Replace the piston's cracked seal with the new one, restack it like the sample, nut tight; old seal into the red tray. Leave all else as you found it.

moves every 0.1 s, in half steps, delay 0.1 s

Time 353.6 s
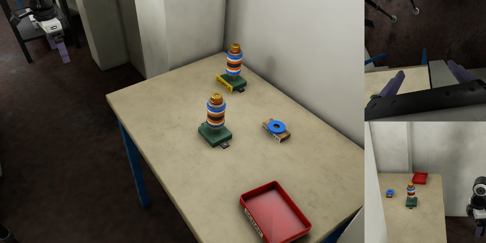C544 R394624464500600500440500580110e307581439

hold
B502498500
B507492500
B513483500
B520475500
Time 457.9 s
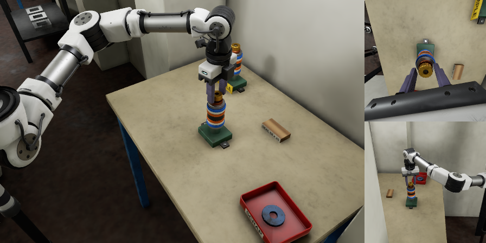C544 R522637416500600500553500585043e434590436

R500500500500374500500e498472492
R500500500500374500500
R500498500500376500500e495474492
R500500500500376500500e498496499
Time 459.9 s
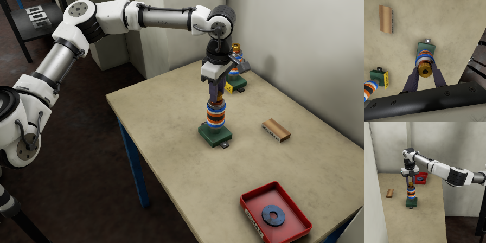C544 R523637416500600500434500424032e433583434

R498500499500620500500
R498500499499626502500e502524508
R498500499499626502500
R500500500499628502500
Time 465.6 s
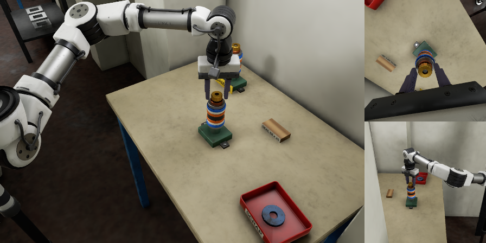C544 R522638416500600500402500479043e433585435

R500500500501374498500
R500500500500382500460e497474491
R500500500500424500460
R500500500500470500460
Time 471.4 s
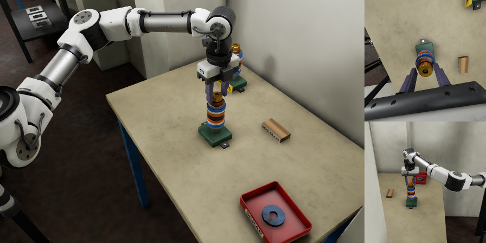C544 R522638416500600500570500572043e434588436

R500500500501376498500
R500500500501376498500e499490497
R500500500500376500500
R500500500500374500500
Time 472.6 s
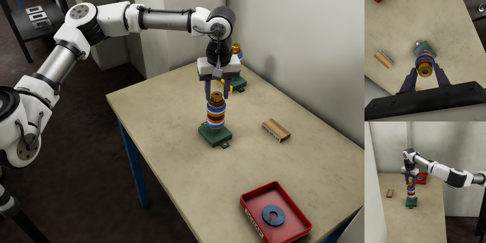C544 R522638416500600500405500469043e433585435

R500502500500382500460e498486496
R500500500500424500460
R498498499501470498460
R500500500
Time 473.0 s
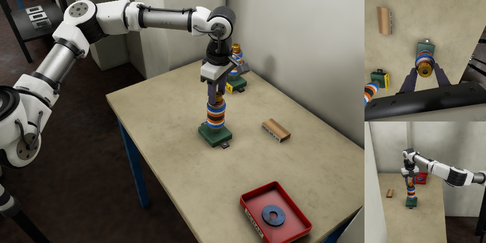C544 R522638416500600500444500417043e433583434

R499500502500500500500
R498500499499500502467
R498500499499508502500
R498500499499550502500
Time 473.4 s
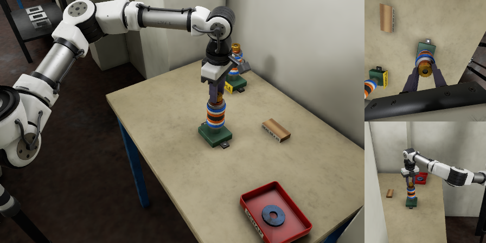C544 R522638416500600500445500417032e433583434

R498500499499596502500e503522507
R498500499499620502500
R498500499499624502500e506524506
R499500497499626502500
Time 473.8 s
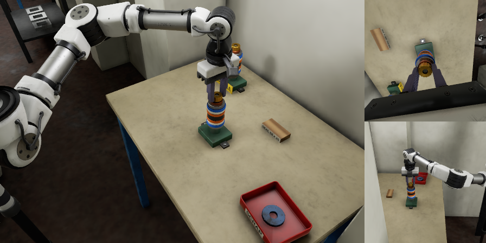C544 R522638416500600500405500467032e434588436

R499500497499626502500e507522504
R499500497499626502500
R498500499499626502500e504522505
R498500499499626502500
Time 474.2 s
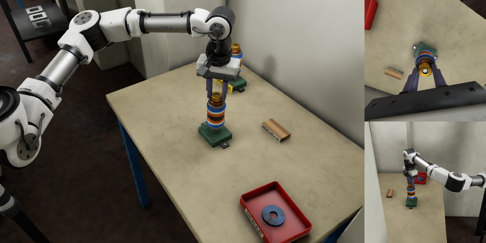C544 R522638416500600500415500553032e434593437

R498500499502624501500e508520503
R499500497502624501500e506516502
R499500497501626503500
R501500498499626502500e504512500
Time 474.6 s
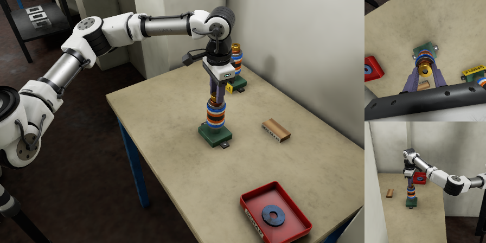C544 R522638416501600500487500599032e435597438

R501500498500626500500
R501500498500626500500
R501500498500626500500e500500500
R499500497500624500500e497482498
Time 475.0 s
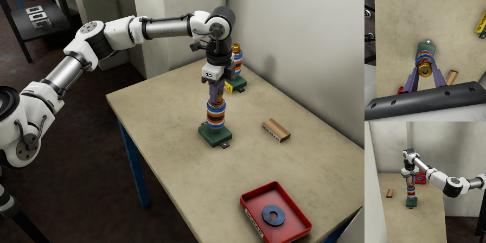C544 R522638416500600500569500572032e436599438

R498500499500624500500
R499500497500626500500e502508501
R499500497500626500500
R499500497500626500500e498490499
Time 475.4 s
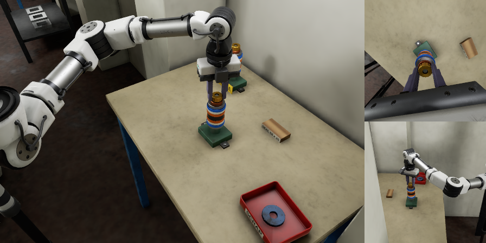C544 R522638416500600500600500492031e436599438

R501500498499626502500e497484498
R500500500499626502500
R500500500499624502500e504512500
R499500497500624500500
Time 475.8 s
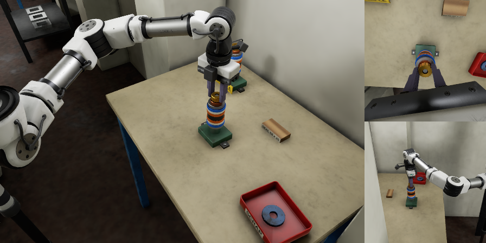C544 R522638416500600500557500418031e436599438

R499500497500618500500e502510501
R501500498500578500500
hold
hold
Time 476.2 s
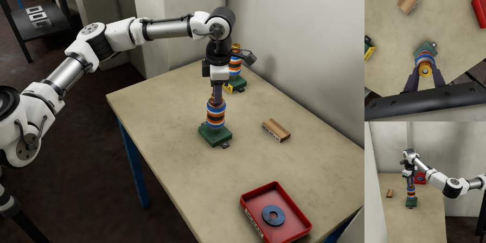C544 R522638416500600500494500400031e436600438

hold
R499498497500500500512
hold
hold
hold
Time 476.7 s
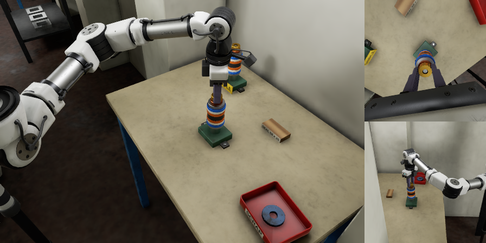C544 R522638416500600500493500400043e436600438

hold
R501502503
R501502503500476500500
R500500500500432500500e498492499
R500500500500400500500
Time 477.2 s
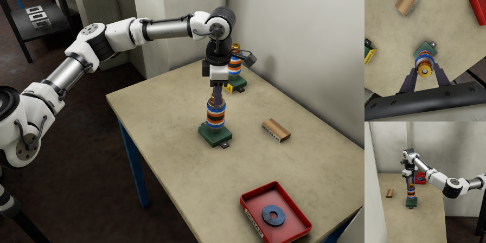C544 R522638416500600500505500400043e436600438

R500500500500388500500e497484498
R500500500500388500500
R500498500500388500500e497482498
R500500500500388500500
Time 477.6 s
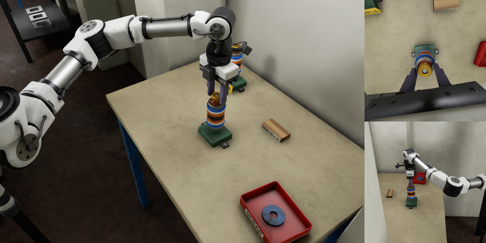C544 R522638416500600500574500433043e436597438

R500500500500386500500e497482498
R500500500500386500500
R500500500500388500500e495480497
R500502500500388500500
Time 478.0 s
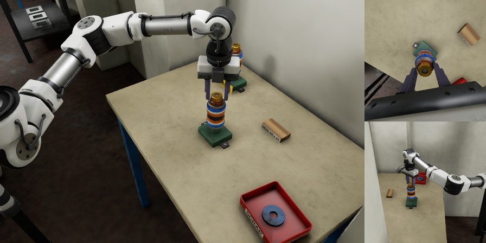C544 R522638416500600500600500506043e435594437

R500500500500388500500e496478495
R500500500500386500500
R499498502502386501500e497476493
R500500500500388500500
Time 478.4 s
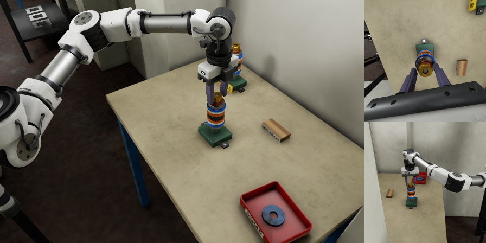C544 R522638416500600500565500576043e434589436

R500500500500388500500e494474494
R500500500501388498500
R499498502500386500500
R500500500500386500500e500502500
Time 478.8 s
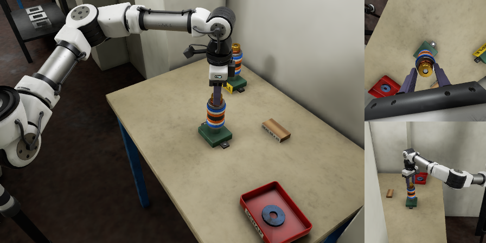C544 R522638416500600500491500600043e433585435

R500500500500386500500
R500502500500388500500
R500500500500388500500e500502500
R500500500500412500500
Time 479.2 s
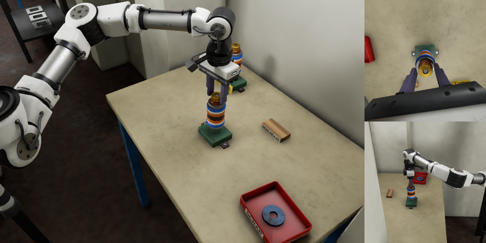C544 R522638416500600500422500563043e433585435

R500500500500454500500
hold
hold
R500500500500500500460
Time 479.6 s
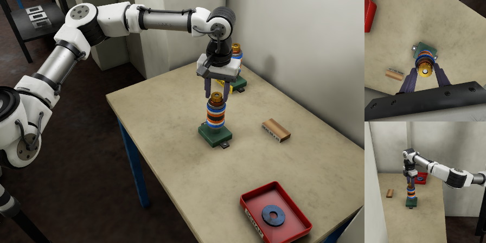C544 R522638416500600500407500536043e433585435

R500500500500500500460
R500500500500500500460
R500500500500500500461
hold
